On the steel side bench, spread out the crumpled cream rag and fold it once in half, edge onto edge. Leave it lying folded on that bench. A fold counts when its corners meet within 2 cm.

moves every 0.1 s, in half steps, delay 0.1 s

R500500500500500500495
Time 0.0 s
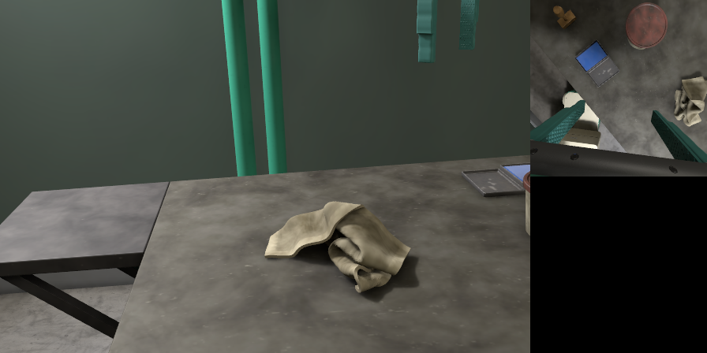C521 R571538479500600500431500427128e485467525

R491502494
R476508482500502500486
R457514470
R439520457500504500488
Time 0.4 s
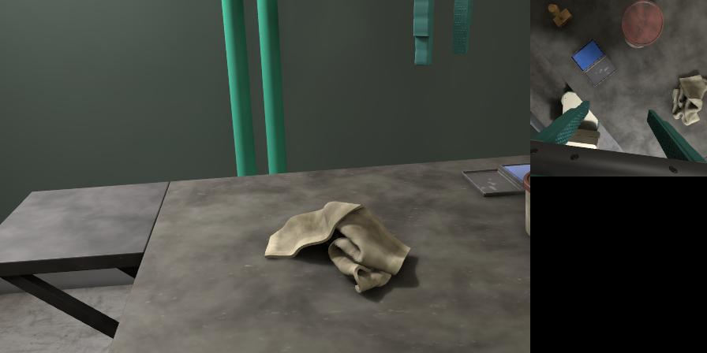C521 R567540476500600500431500428112e485468526

R423524448e481518530
R415526441500504500487e485516525
R413528437498506500500e488520521
R413528437498506502488e490520514
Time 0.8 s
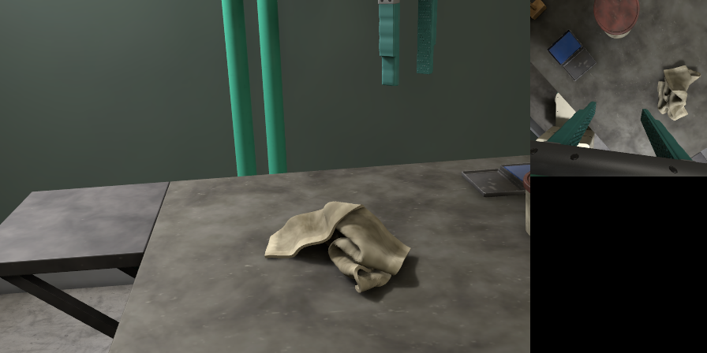C521 R547546463501600500428501430087e480474533

R411528438498504502500e494518509
R411528438498504500487e496518503
R412526436498506500500e500518498
R414528435498506502487e504518489
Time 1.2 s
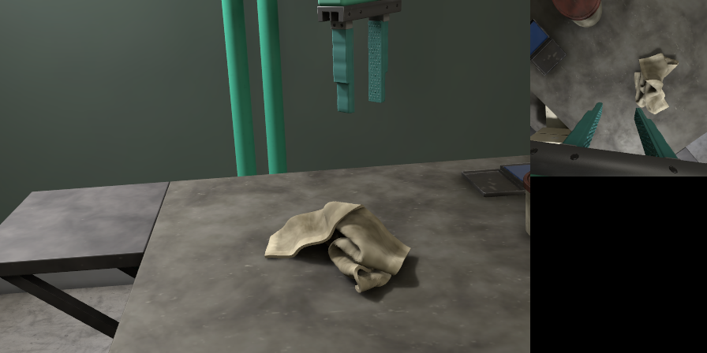C521 R527552450501600501425501433062e479478534

R412528436498504502500e507518484
R413526437498504502490e508518480
R417526441498504502500e512518477
R424524443498504500495e515516473
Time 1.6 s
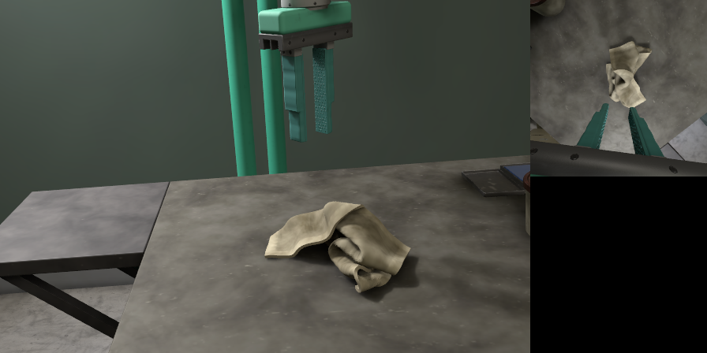C521 R510558438501600501424501436039e481482531

R436520451498504500500e513512475
R454514464
R473508479498502502500
R490502490
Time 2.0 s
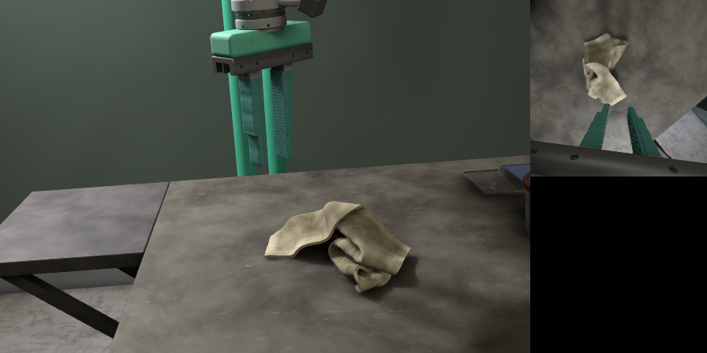C521 R496562429501600501422501437034e484485525

hold
hold
hold
hold
R500524498
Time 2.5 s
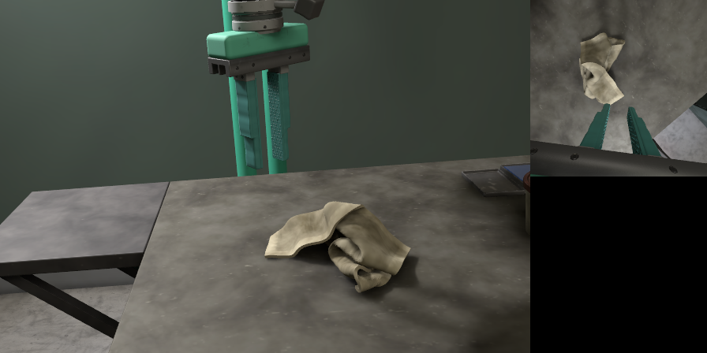C521 R496562429500600500422500438034e484485524

R497550496500500500497
R495574495e507538493
R493588493e509542492
R495584495
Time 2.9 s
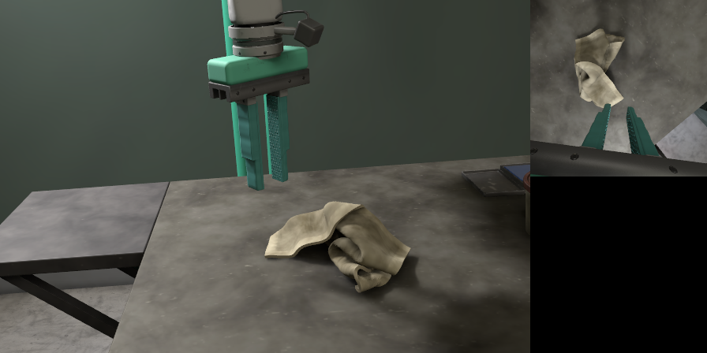C521 R495572428500600501422501438031e485491523

R497574496
R500568498
R500564500
R500548500e506522499
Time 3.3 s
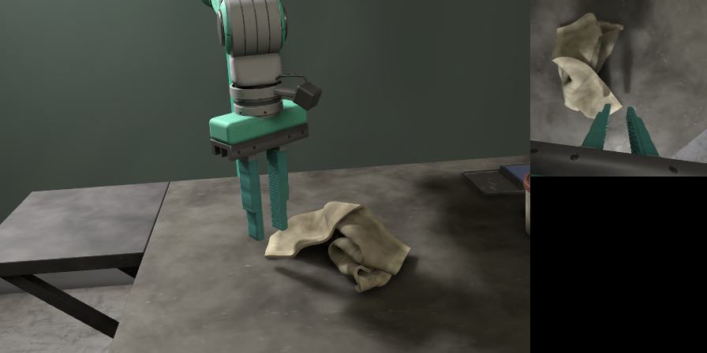C521 R495591427500600501422501438031e488503521

R500532500e504510497
R500516500
hold
R500506500500500502469
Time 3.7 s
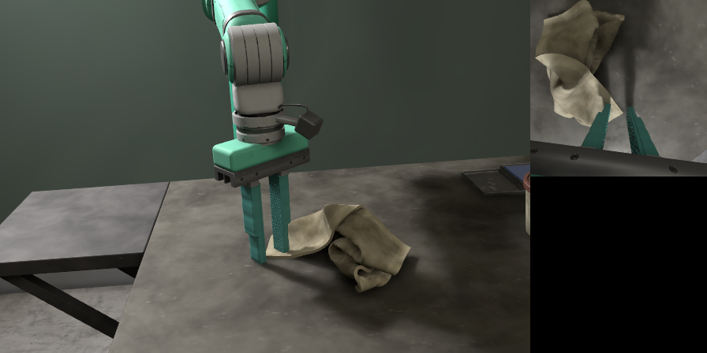C521 R494597427500600500422501438031e489504521

hold
hold
R498508502498500500500
hold
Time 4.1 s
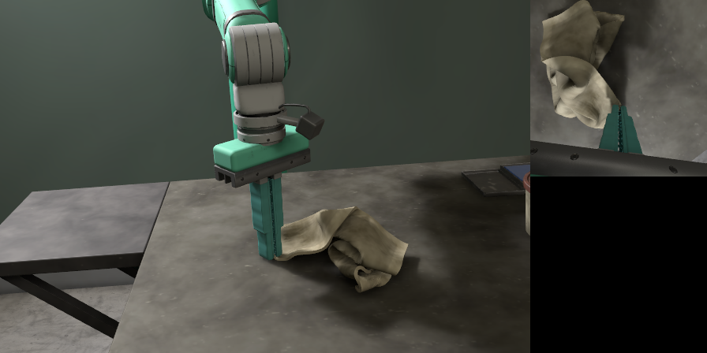C521 R495597427500600500422500438003e488504521

hold
hold
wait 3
R500486508500506500500
R501464516500516500500
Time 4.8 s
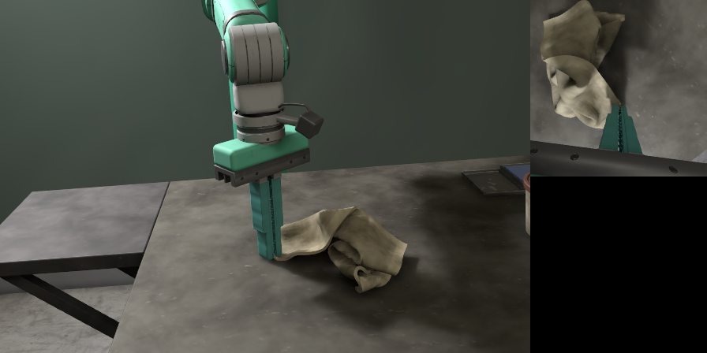C521 R495596427500600500422500438003e488504521

R501440526500526500500
R501426536502536498500e471460538
R499430549499548496500e465462552
R504444560499554494500e464474564
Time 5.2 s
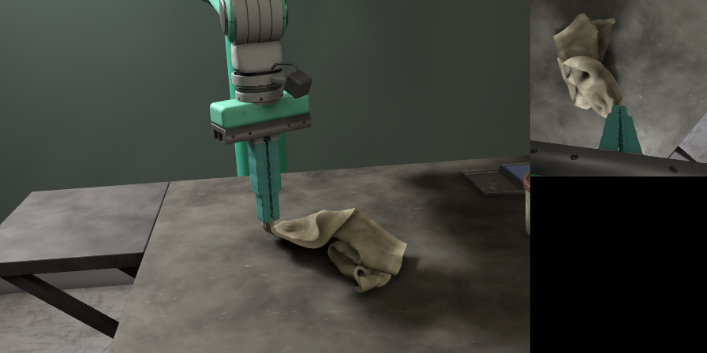C521 R495583434500600499409500458003e483498528

R502462565498556492500e465488570
R503478567498558492500e469498573
R503494569498558492500e474508574
R503504571500558490500e476514578
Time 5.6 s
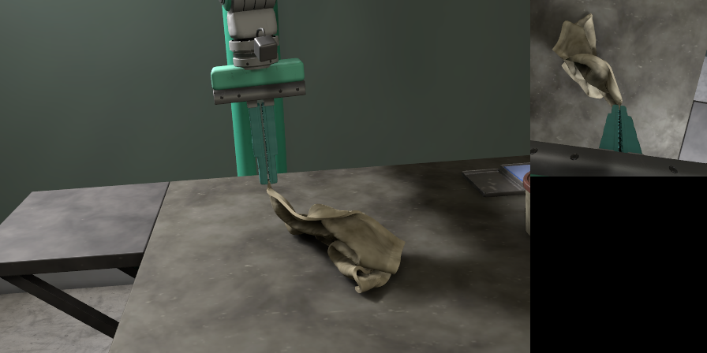C521 R495576448504600495400504500002e476494544

R504516573500558490500
R504526573500558492500
R503530569502554491500
R502532563502546491500e495526568
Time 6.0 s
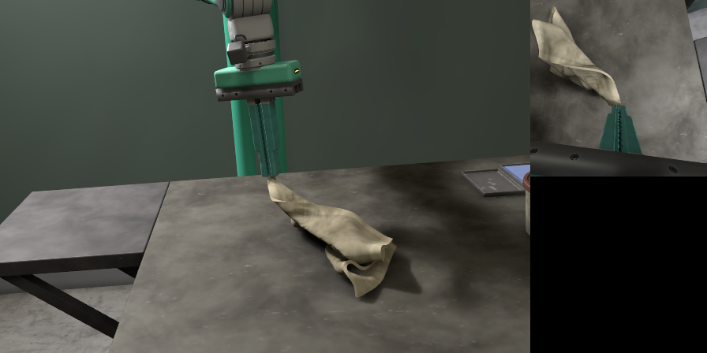C521 R497580464508599492410510543002e471499562

R502530553503538493500
R502526540501530494500
R500514522501516496500
R501504506
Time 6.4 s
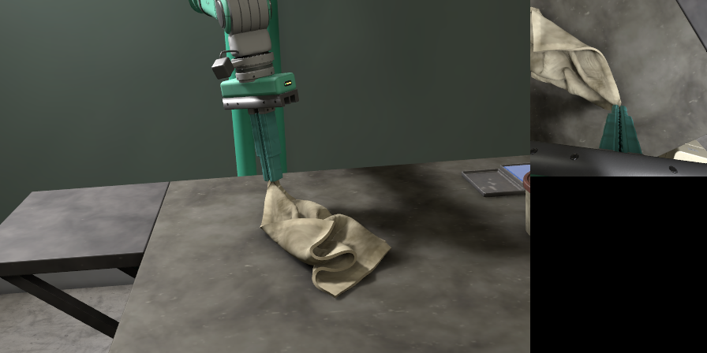C521 R497586475511599491426514565002e471506577

hold
R500500500
hold
hold
R497510515
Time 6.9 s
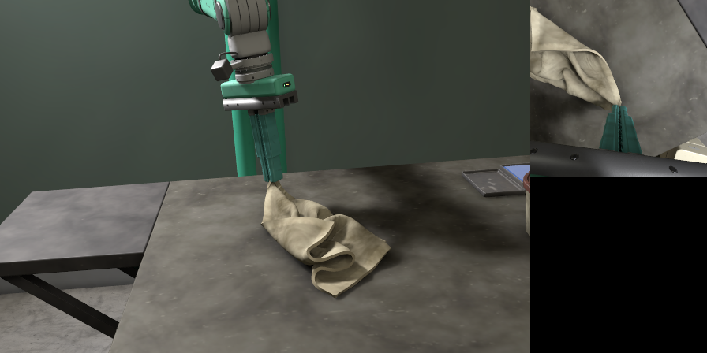C521 R497586475511599491425514565002e471506576

R494520530
R493522536
R491522536
R491524536
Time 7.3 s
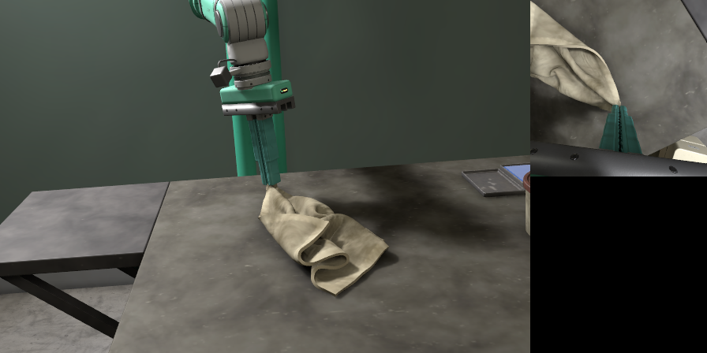C521 R495591482511599491425514565002e472509584

R492524534500500500512e503504534
R495516525
R495504517
R496480511
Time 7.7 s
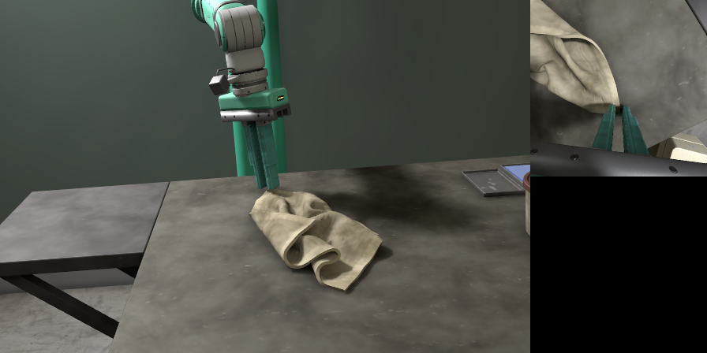C521 R494595488511599491425514565014e472509590

R498456502500498502500
R517442480501482504500
R539440458499464506504
R559450436500446508500e492458408
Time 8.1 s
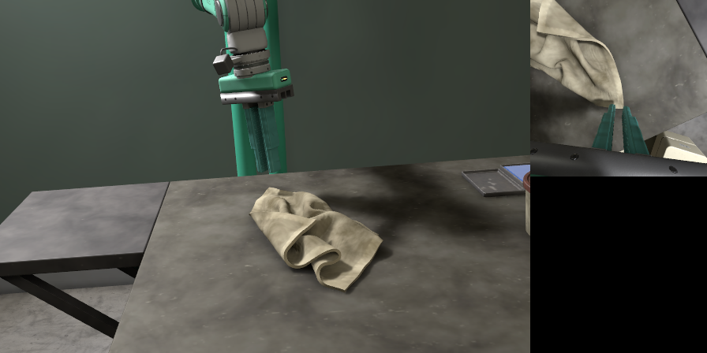C521 R498583484509599492417512554014e471503584

R574460418500434508507e500460382
R581464411500430508500e509466370
R583466411500428508500e520468370
R583466411500428508500e530468370
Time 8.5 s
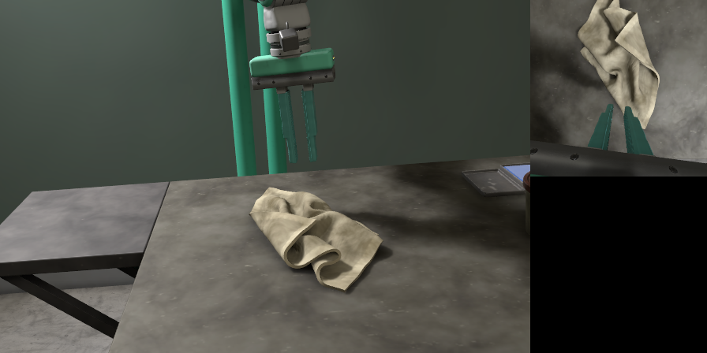C521 R515575465506600496400506504021e472494556

R581466413500430508505e539470374
R577466416502432508500e545472383
R572470421501436506500e549476393
R557476438501450504500e543480418
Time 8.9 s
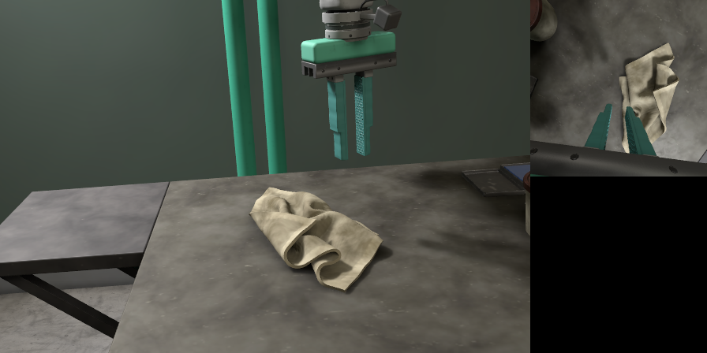C521 R532568446501600499412501453026e481488529

R541484457500466502500
R520490478500482502500
hold
hold
